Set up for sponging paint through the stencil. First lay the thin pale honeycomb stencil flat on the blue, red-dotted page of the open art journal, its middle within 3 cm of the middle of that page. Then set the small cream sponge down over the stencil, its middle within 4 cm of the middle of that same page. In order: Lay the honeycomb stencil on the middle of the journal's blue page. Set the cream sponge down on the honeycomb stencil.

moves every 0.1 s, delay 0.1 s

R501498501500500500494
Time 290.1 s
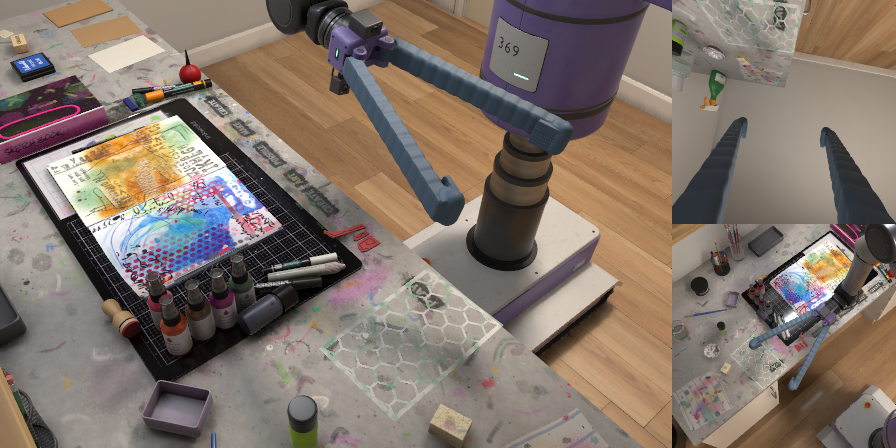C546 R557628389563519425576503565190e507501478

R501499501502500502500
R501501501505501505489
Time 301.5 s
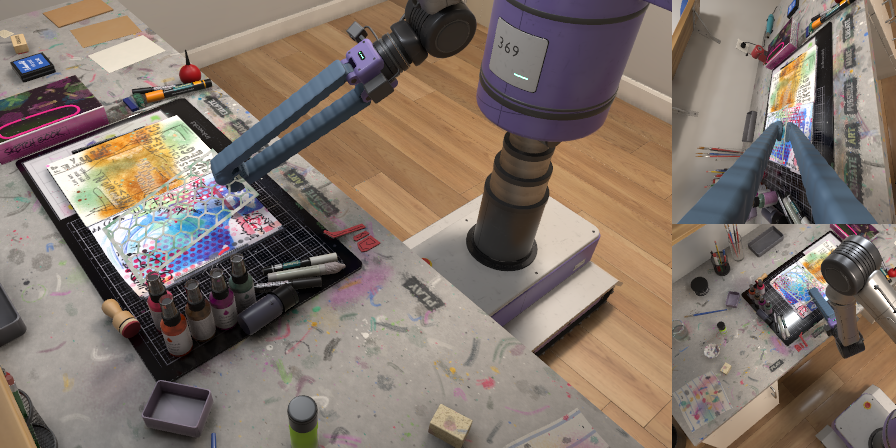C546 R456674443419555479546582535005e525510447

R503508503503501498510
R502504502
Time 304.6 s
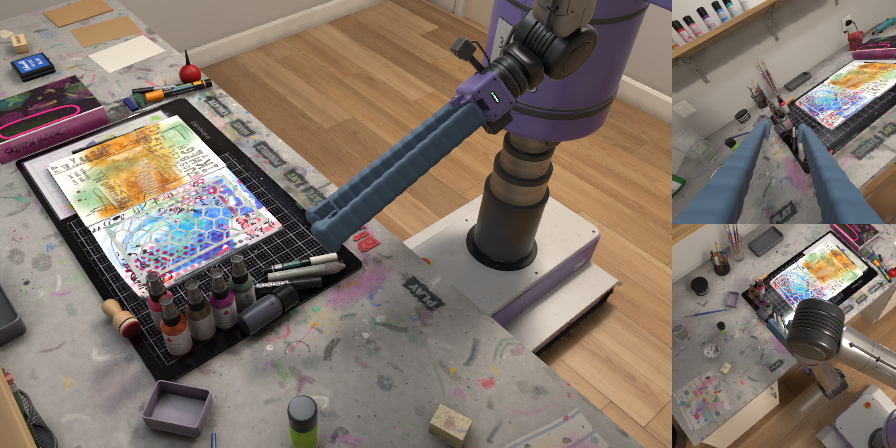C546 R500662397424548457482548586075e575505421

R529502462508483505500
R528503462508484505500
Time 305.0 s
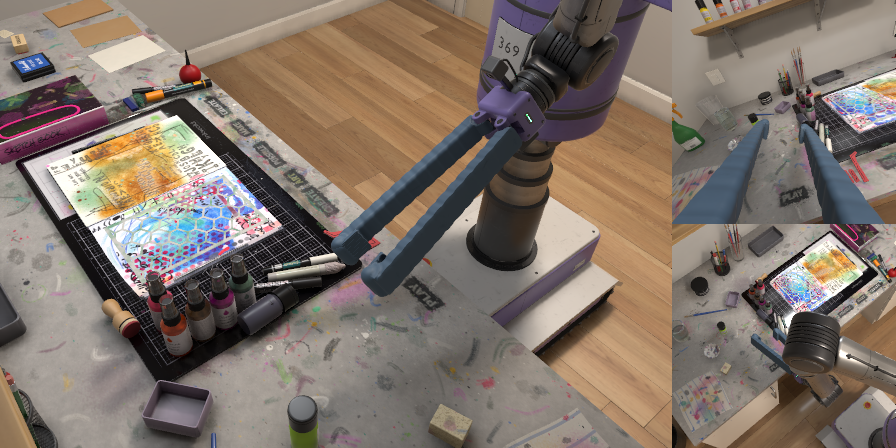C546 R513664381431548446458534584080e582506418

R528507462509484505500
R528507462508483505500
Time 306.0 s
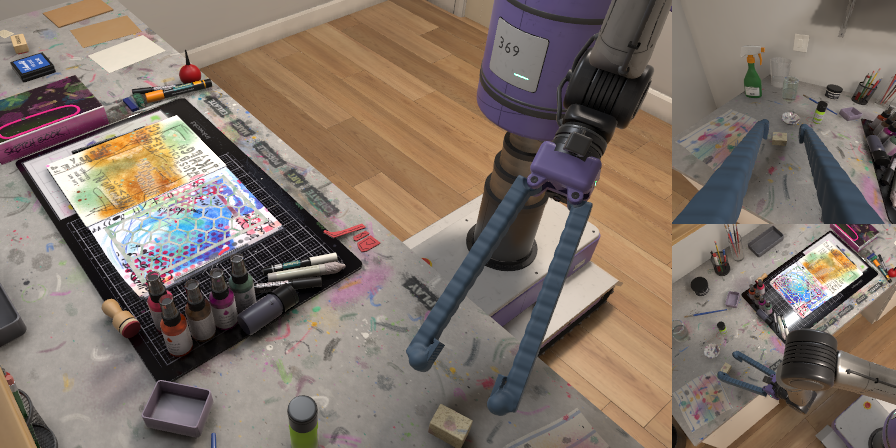C546 R540672343453556431417499556080e590504417

hold
hold
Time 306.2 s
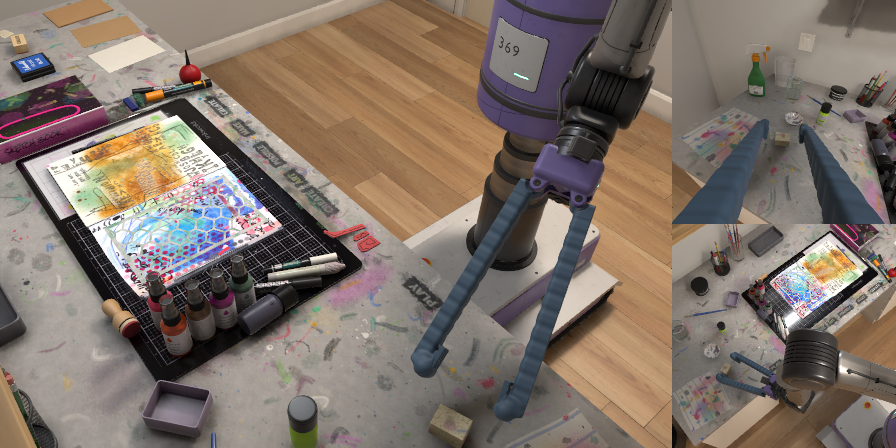C546 R540672343454556431416499555080e589504417

hold
R498507496
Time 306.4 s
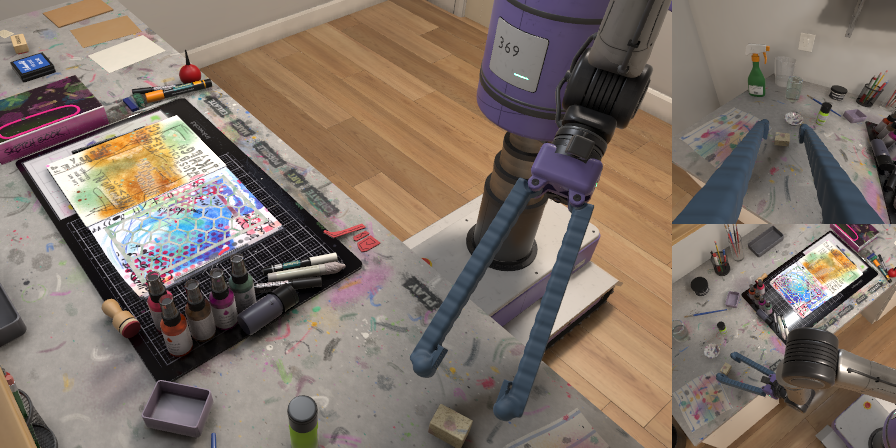C546 R540672343454556431416499555080e589504417

R495517492
R494522490
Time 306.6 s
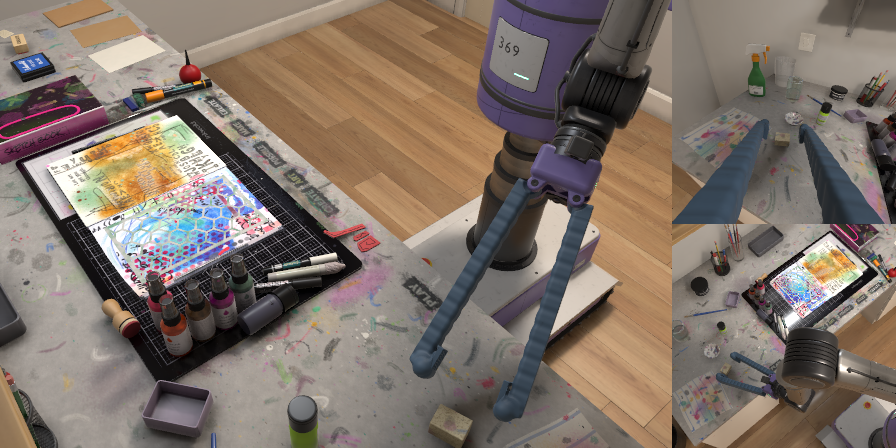C546 R540675342454556431416500555080e588508415

R494520491499500500492
R495515494
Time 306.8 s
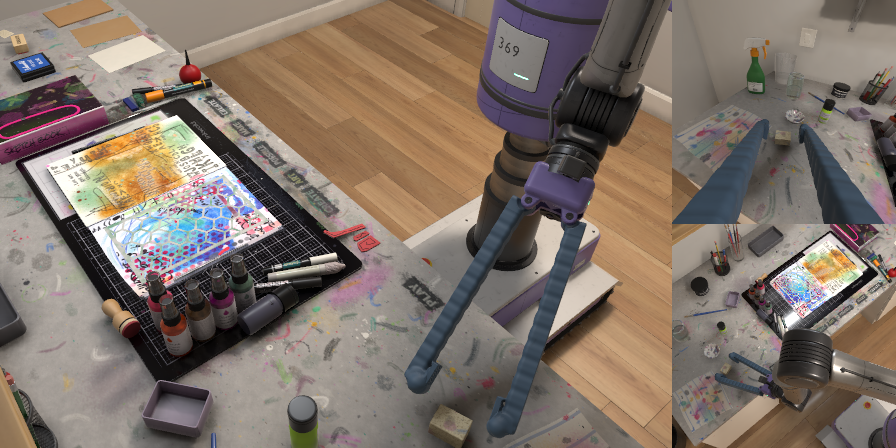C546 R538680340454556431416500555080e587513413

R497509496
R499503499
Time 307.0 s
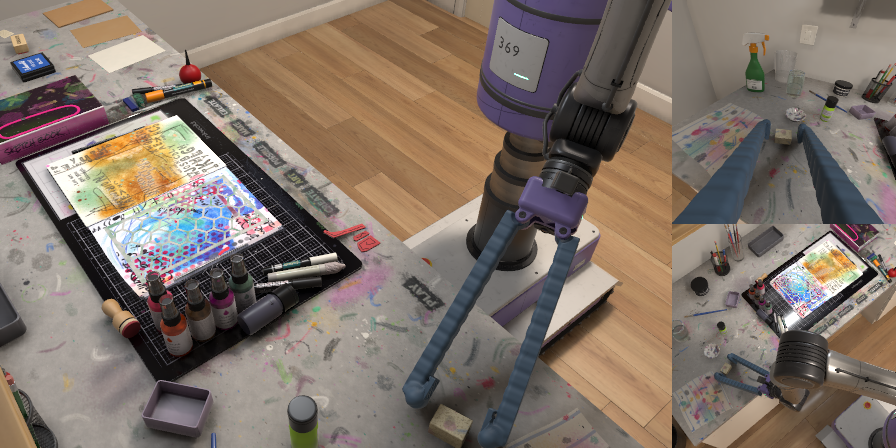C546 R537683338454556431416500555072e586516412

hold
hold
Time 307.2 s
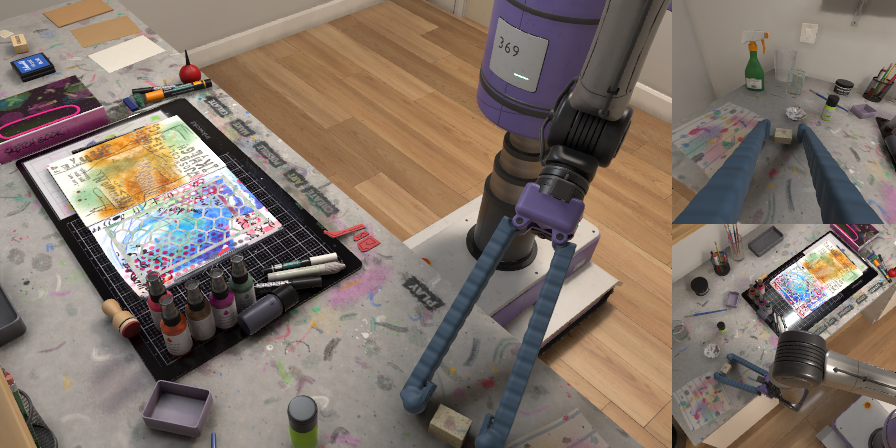C546 R537684338454556430416500555072e586516412

R501498501500500500460
R501498501
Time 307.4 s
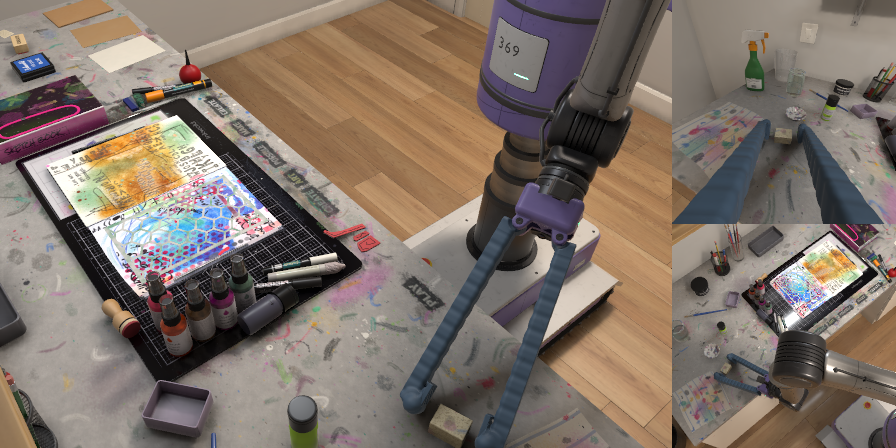C546 R537684338454556431416500555072e586516412

hold
hold
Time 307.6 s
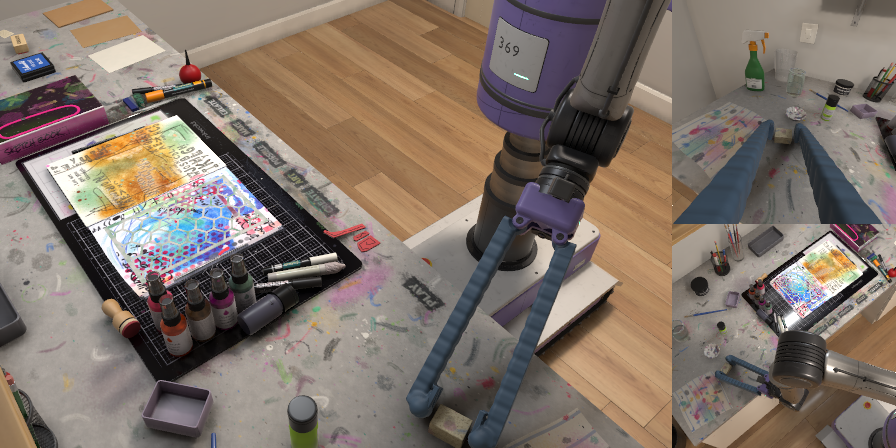C546 R537684338454556430416500555033e586516412

R500497501
R500489501
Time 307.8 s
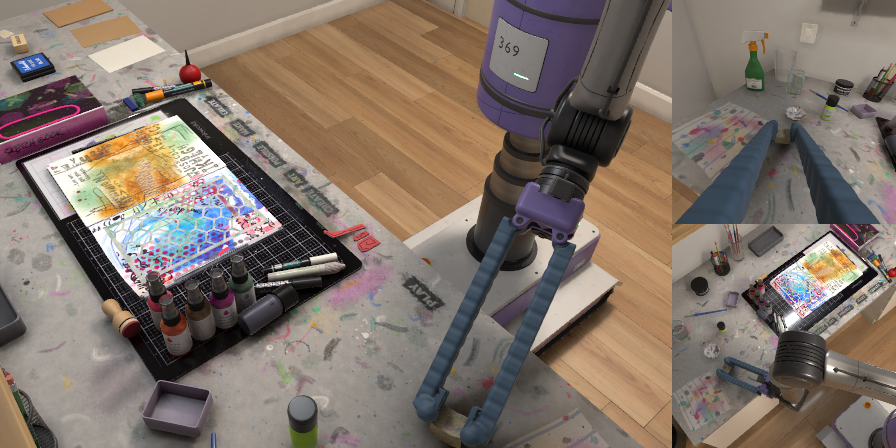C546 R537684338454556431416500555033e586516412

R499479502
R496468507
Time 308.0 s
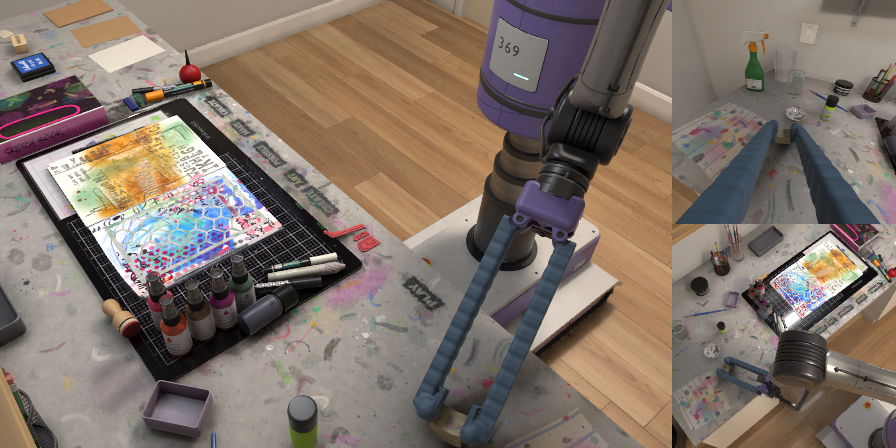C546 R537681338454556430416500555033e586512414

R493464510
R495476507
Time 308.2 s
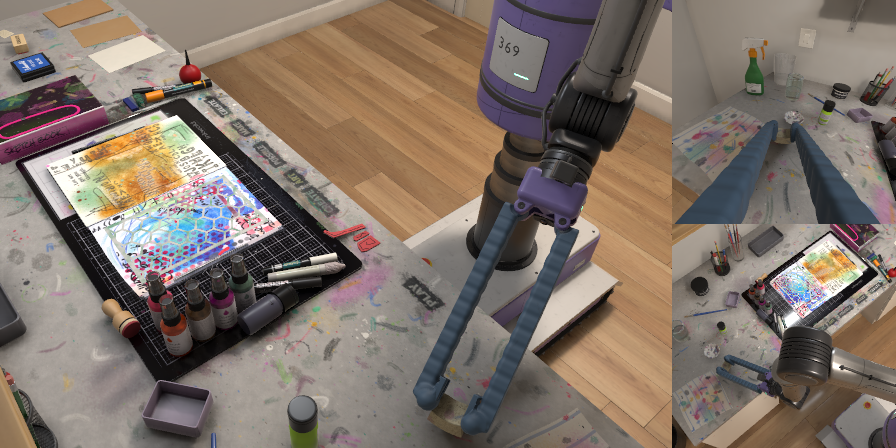C546 R536674340454556430416500555033e585505418

R499491502
hold
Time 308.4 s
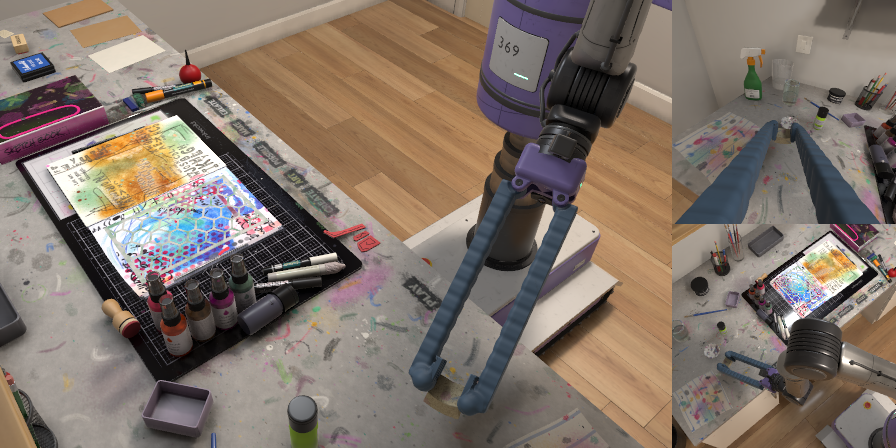C546 R535670341455556430416500555033e584502419

hold
hold
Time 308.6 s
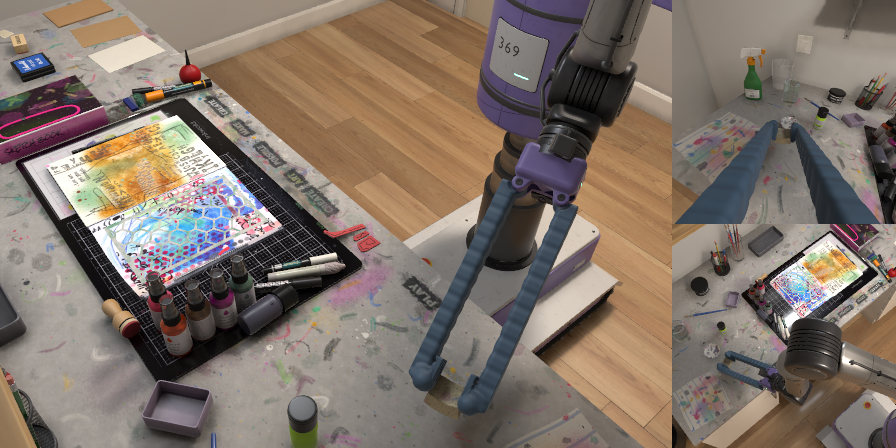C546 R535670341455556431416500555033e584503419

hold
R493494509501500500500
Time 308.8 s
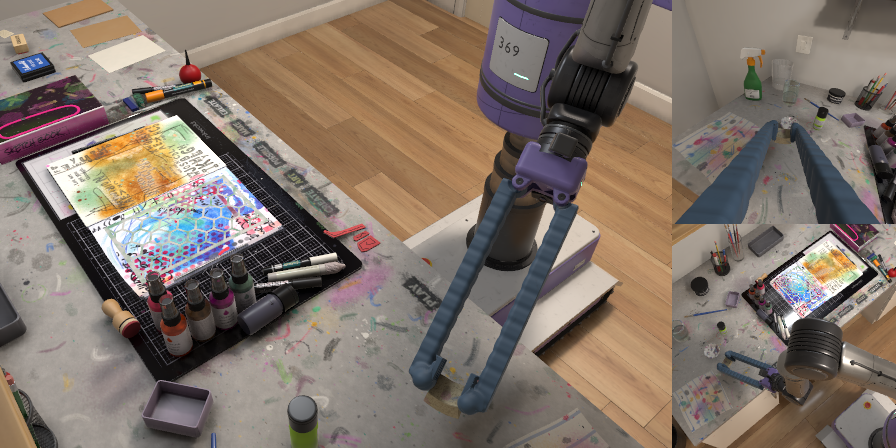C546 R535670341454556431416500555033e585503419

R486489519502501499500
R476486529502502499500
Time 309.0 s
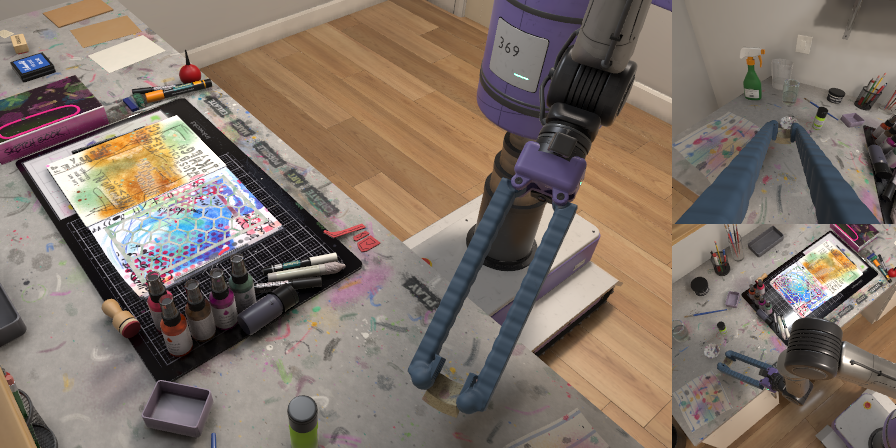C546 R533669343454556431416499555033e582499422

R470486535502503500500
R466488540502503500500
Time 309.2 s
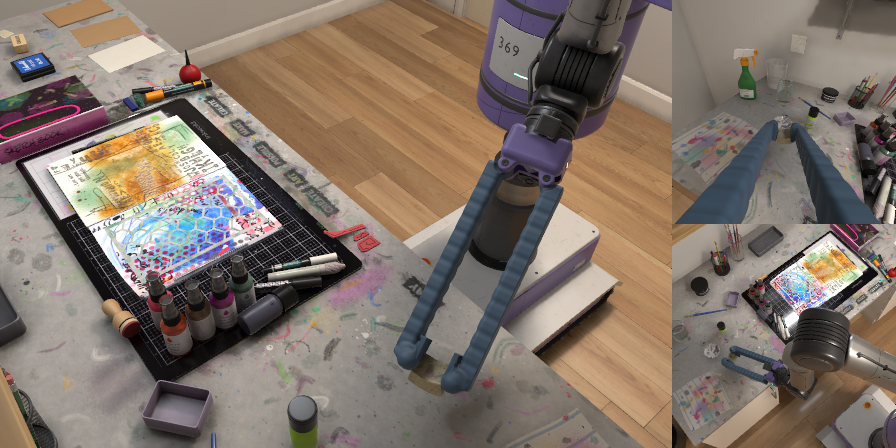C546 R527666350454558433417499556033e576496426

R464490541502503500500
R464493541503503501500
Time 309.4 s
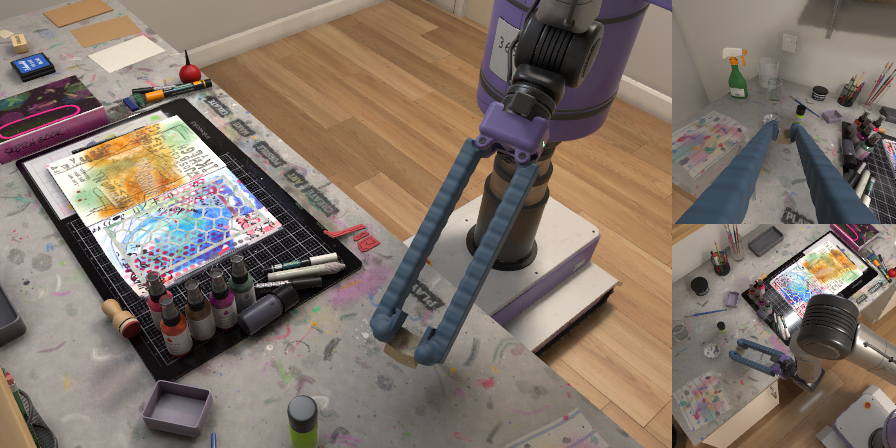C546 R519664359453559434418499558033e569492431

R465495541503504501500
R466496542503504501500
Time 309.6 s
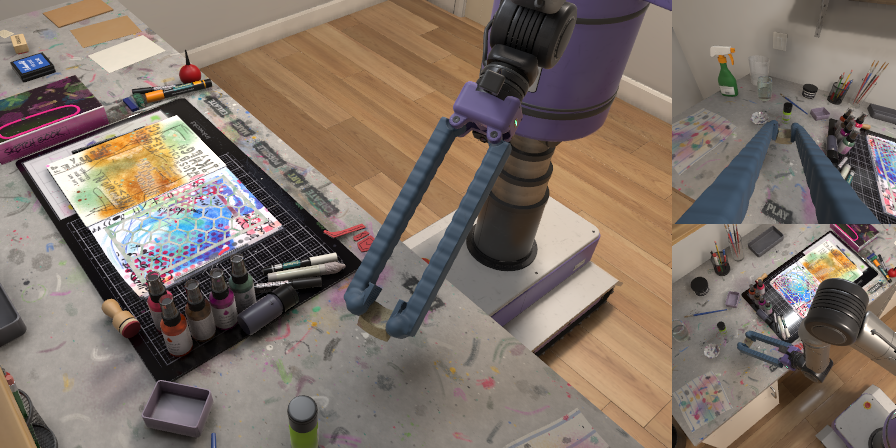C546 R511663368451560437420497559033e562490436

R466497542502504501500
R467498542502504501500
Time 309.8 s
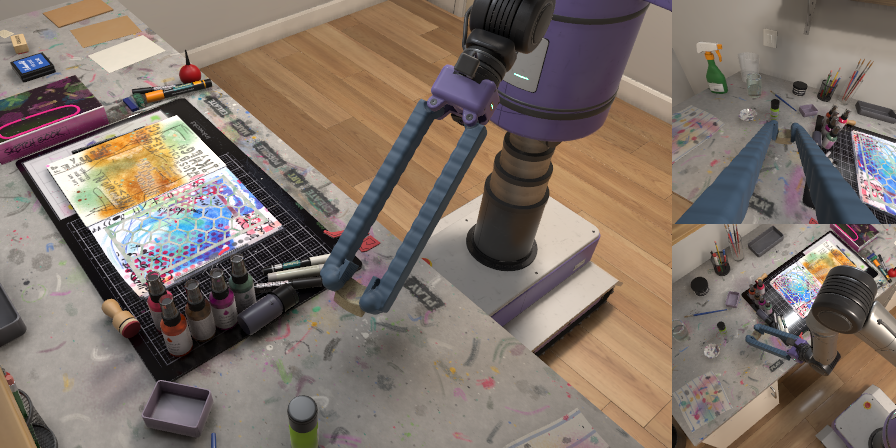C546 R504662377449561439421496561033e554489441

R468498543503504500500
R467498543502504500500
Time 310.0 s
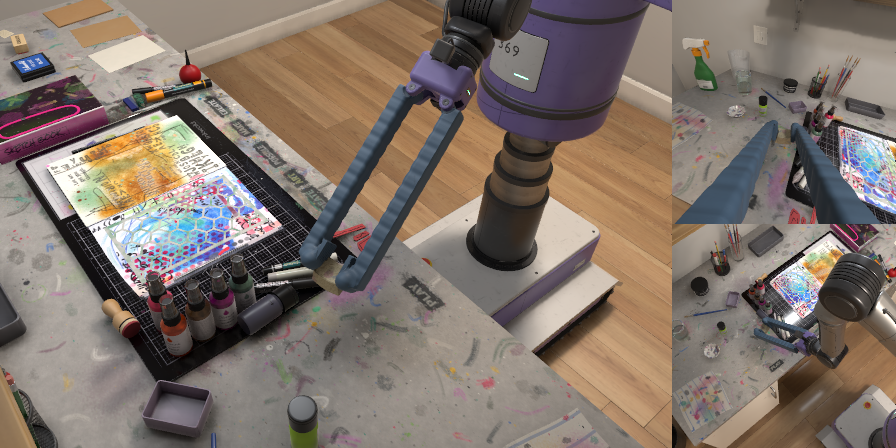C546 R496662386448562441423495563033e547488447

R467498542502504500500
R466499541502505500500
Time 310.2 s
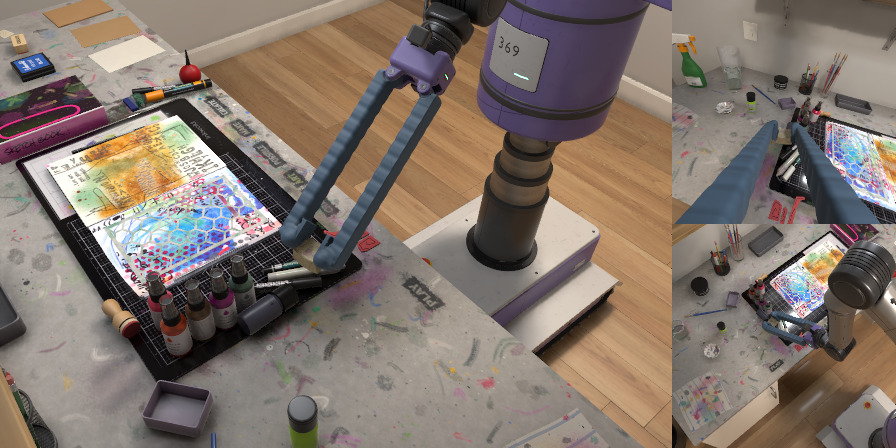C546 R489662396447563443424495565033e540487453

R464498541501506500500
R462500538500506499500
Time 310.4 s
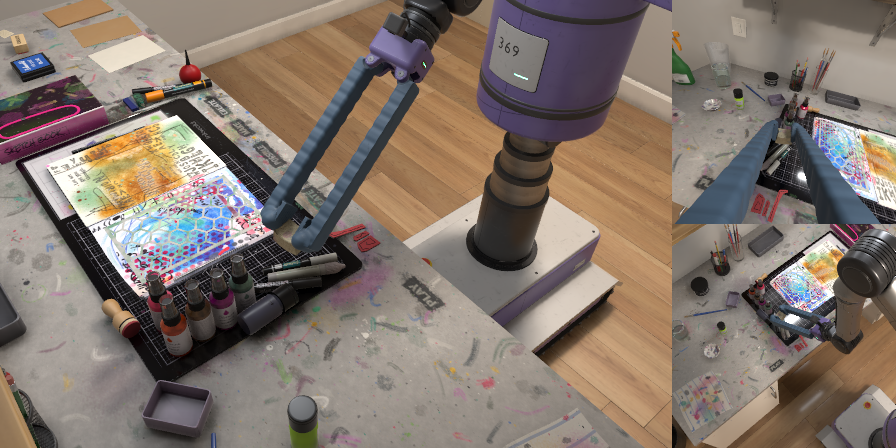C546 R481662405445563446426494568033e534487459

R459501534500506499500
R456501530500507500500
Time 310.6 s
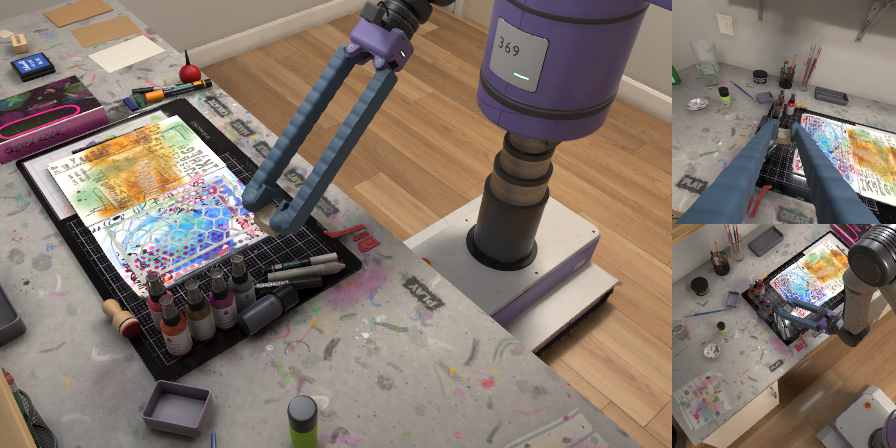C546 R472663413444564448429495570033e527487466

R454502527499508501500
R452506522498508501500
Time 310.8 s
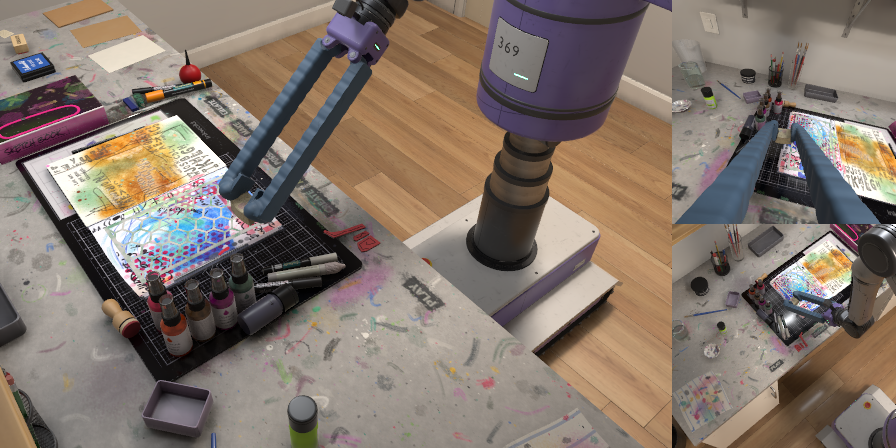C546 R462663419441563450433496574033e522488472

R451509518497509501500
R453516515497510501500
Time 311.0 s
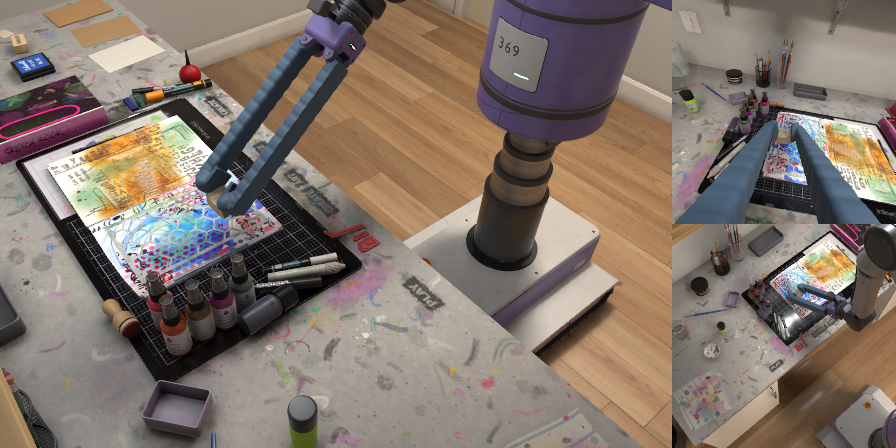C546 R451665424438562452437497578033e516492475

R460522512497509501500
R476525507498506501500
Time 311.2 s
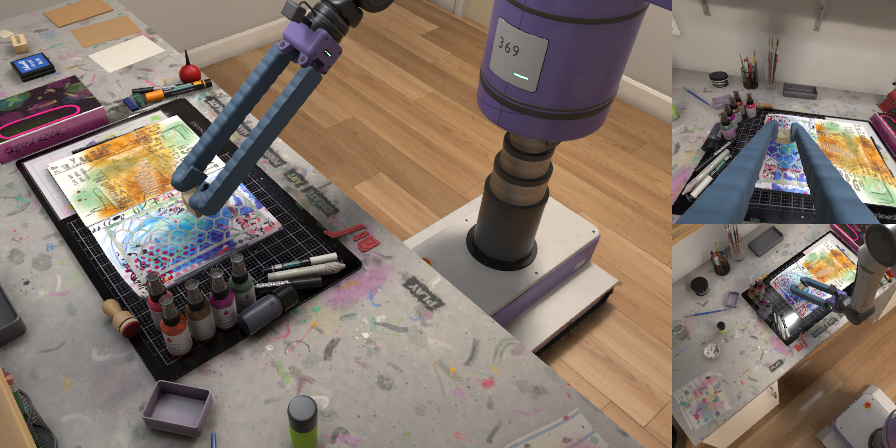C546 R441670427435561455442499582033e511498475

R493523502
R501516500
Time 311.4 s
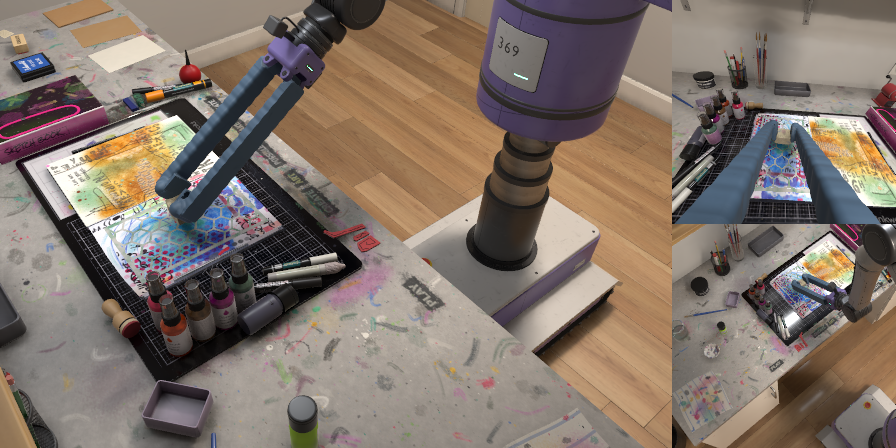C546 R437675428434561456445500584033e508504474

R501509500
R501504500
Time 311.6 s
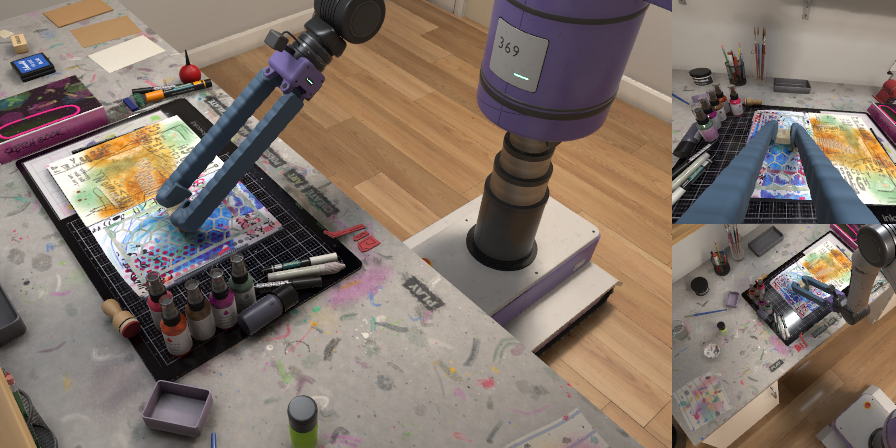C546 R437679428433560456445500584033e506507472

hold
hold
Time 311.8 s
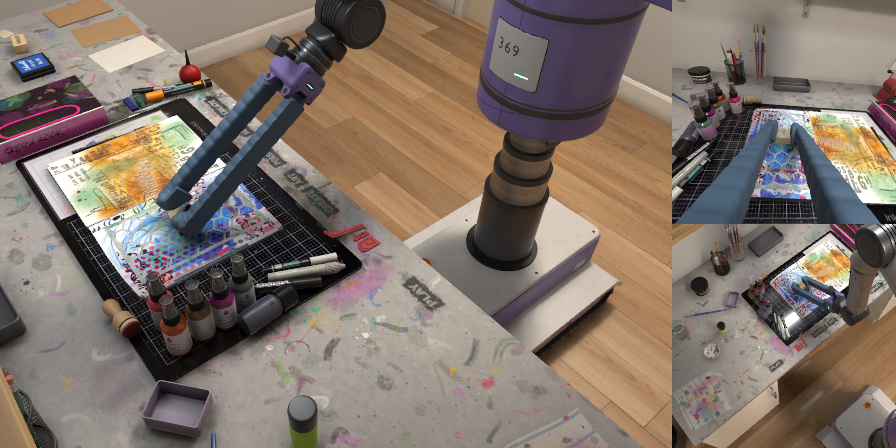C546 R437680428433560457445500584033e506507472

R501498500500500500537
hold
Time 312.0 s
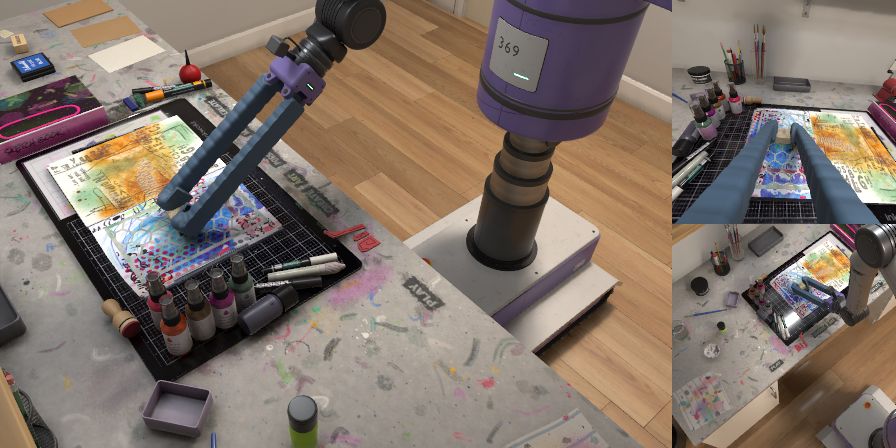C546 R437680427433560457445500584033e506507472

hold
hold
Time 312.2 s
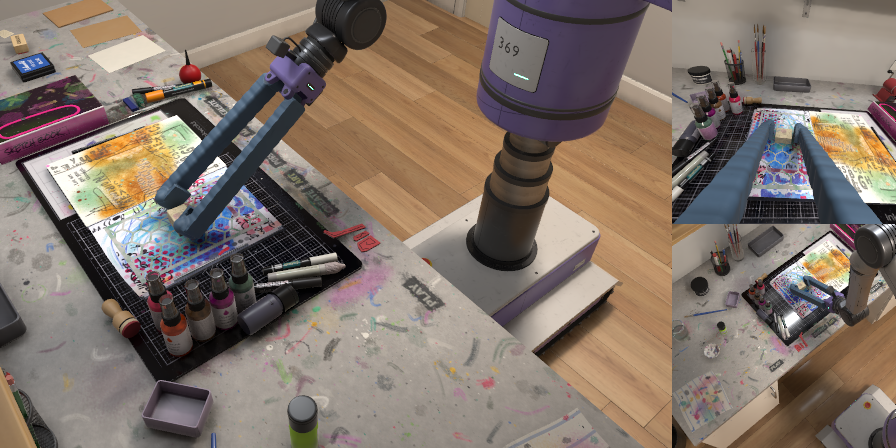C546 R437680427433560457445500584070e506507472

R501497501500500500505
R504490503
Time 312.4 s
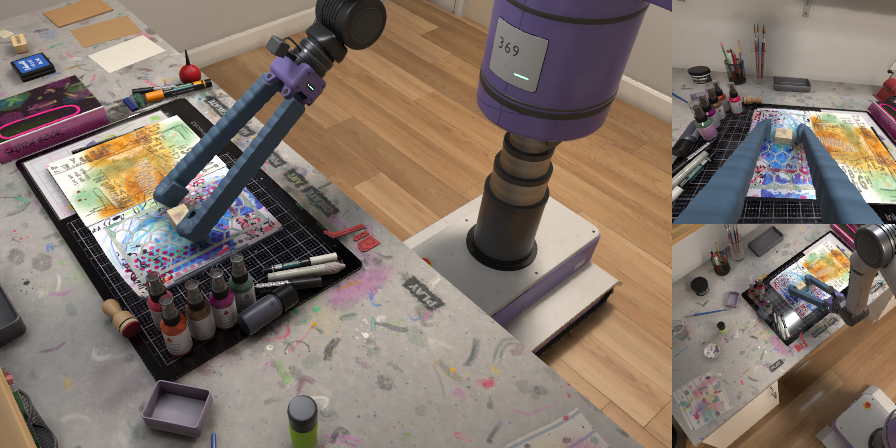C546 R437680427433560457445500584074e507507472

R508481506500500500510
R516470510
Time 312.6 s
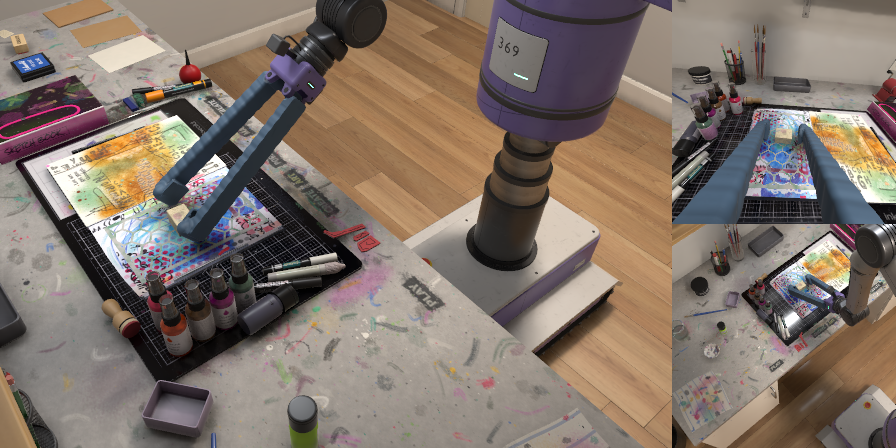C546 R438677428433560457445500584080e508504473

R522461514500500500525
R526457517
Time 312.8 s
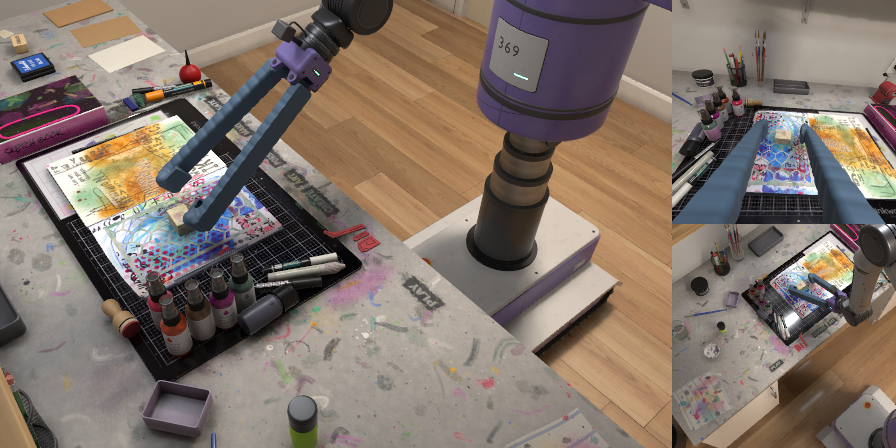C546 R442670431433560457445500584090e512496476

R527458518500500500529
R524465515
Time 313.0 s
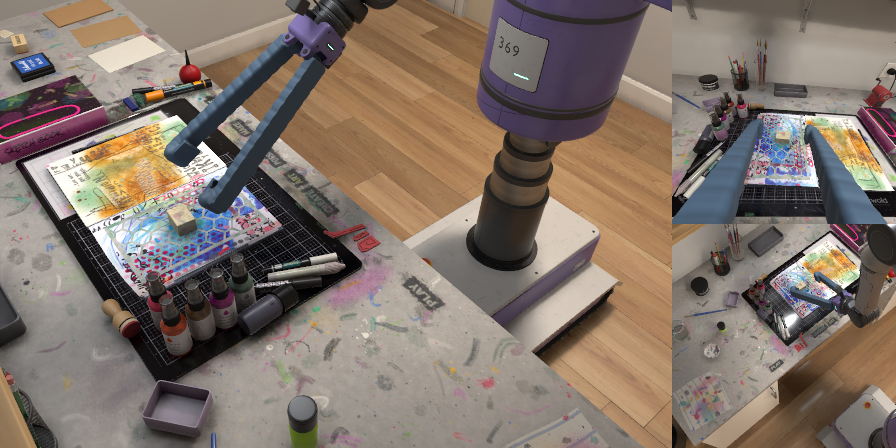C546 R448661435433560457446500584115e518487479

R518474511
R509486506
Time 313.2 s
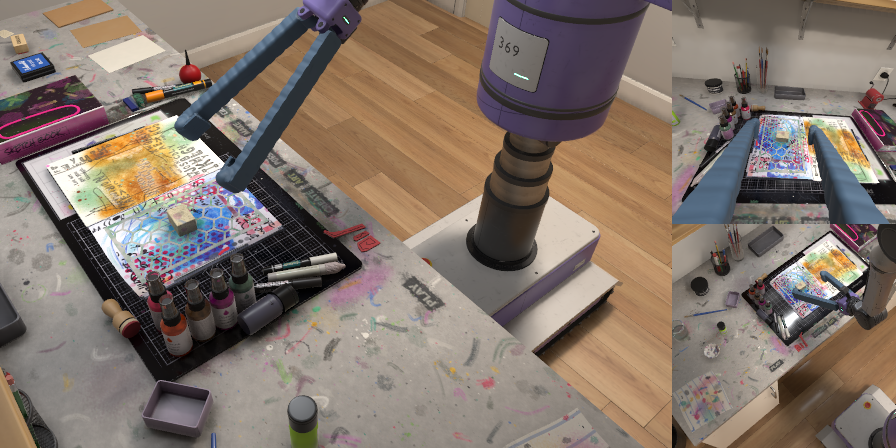C546 R453654438433560457446500584129e522481482

hold
hold
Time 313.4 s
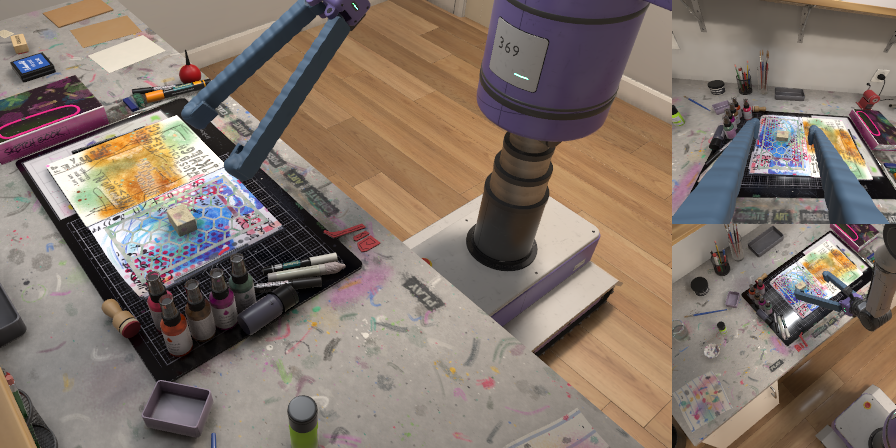C546 R454652439433560457446500584129e522480482

hold
hold
